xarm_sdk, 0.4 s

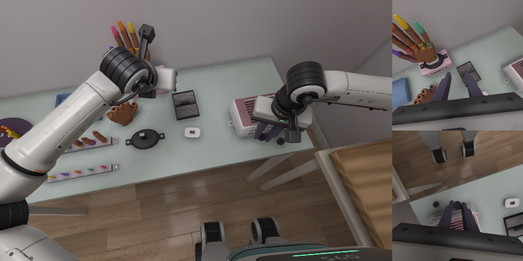R 428 -29 99, 1 0 -100, 35 94 0, 24. L 591 267 181, 55 -11 -83, -19 -98 0, 40. Camera 214 187 642, 42 -2 -91, -7 -100 -2
right.set_servo_cartesian([428.1, -29.4, 98.7, 179.9, 0.4, 159.7])
right.set_gripper_position(161)
left.set_servo_cartesian([591.1, 266.9, 181.1, 179.8, -34.1, -11.0])
left.set_gripper_position(263)

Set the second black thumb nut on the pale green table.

right.set_servo_cartesian([426.2, -30.0, 28.4, 180.1, 0.0, 159.2])
right.set_gripper_position(2)
left.set_servo_cartesian([591.2, 267.2, 181.1, 179.8, -34.1, -11.0])
